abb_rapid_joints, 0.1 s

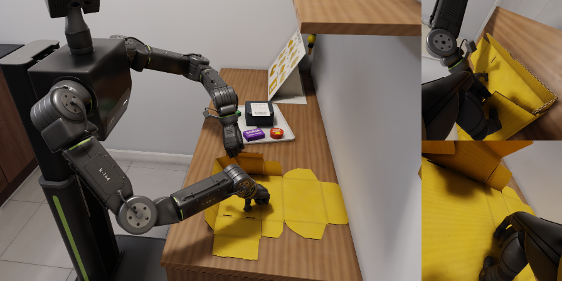R joints 35 21 -48 81 43 -56 -9, 552 -54 -2, 2 -1 -100, 69 73 0, 21, tips 11 16 89, 14 62 89, 5 36 61, -8 34 54, -18 33 49. L joints 61 39 -76 110 62 -64 -24, 476 69 112, 28 22 -94, -8 97 21, 0, tips 12 -27 90, 17 -39 91, 5 -37 53, -9 -35 47, -18 -35 43. Torso joints 753. Base. Camera 526 -858 801, -12 82 -56, 99 13 -2
T_ROB_R: MoveAbsJ [35.1,21.0,-47.9,80.8,43.3,-55.7,-9.4], vmax, fine, tool0;
T_ROB_R: g_MoveTo 20.7;
T_ROB_R: Set_thumb [10.8,15.9,88.8];
T_ROB_R: Set_index [14.0,61.9,89.1];
T_ROB_R: Set_middle [5.1,36.5,61.1];
T_ROB_R: Set_ring [-8.1,34.4,54.3];
T_ROB_R: Set_little [-18.2,33.4,48.5];
T_ROB_L: MoveAbsJ [61.4,39.5,-76.1,110.0,62.4,-64.1,-24.2], vmax, fine, tool0;
T_ROB_L: g_MoveTo 0.0;
T_ROB_L: Set_thumb [12.4,-26.7,90.1];
T_ROB_L: Set_index [16.7,-39.4,91.3];
T_ROB_L: Set_middle [5.4,-37.4,52.9];
T_ROB_L: Set_ring [-8.9,-35.4,47.3];
T_ROB_L: Set_little [-18.4,-34.9,42.6];
Set_torso [752.6];
Set_base [0.0,0.0,0.0];

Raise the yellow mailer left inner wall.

T_ROB_R: MoveAbsJ [34.5,20.4,-48.1,78.2,44.0,-53.4,-11.0], vmax, fine, tool0;
T_ROB_R: g_MoveTo 24.7;
T_ROB_R: Set_thumb [13.2,13.3,90.0];
T_ROB_R: Set_index [13.5,63.9,90.7];
T_ROB_R: Set_middle [5.1,36.5,61.2];
T_ROB_R: Set_ring [-8.1,34.4,53.6];
T_ROB_R: Set_little [-18.0,33.5,48.1];
T_ROB_L: MoveAbsJ [59.8,46.1,-74.2,111.0,67.6,-59.5,-31.0], vmax, fine, tool0;
T_ROB_L: Set_thumb [14.9,-33.1,86.4];
T_ROB_L: Set_index [18.8,-28.1,81.4];
T_ROB_L: Set_middle [5.4,-37.5,52.9];
T_ROB_L: Set_ring [-9.0,-35.5,47.2];
T_ROB_L: Set_little [-18.1,-34.9,42.4];
Set_torso [751.3];
Set_base [0.0,-0.1,0.0];
